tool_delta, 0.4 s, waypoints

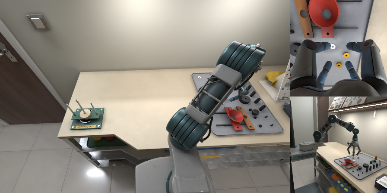R 471 639 519, -1 100 -1, -74 0 67, 68, tips 0 -43 157, 43 0 157, 0 43 157, -44 0 157. Base. Head -3 52. Camera 730, 0 78 62, 100 0 0

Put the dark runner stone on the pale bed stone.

R379398523500499500501t500500500i500500500m500500500r501500500 B500500500 E500500
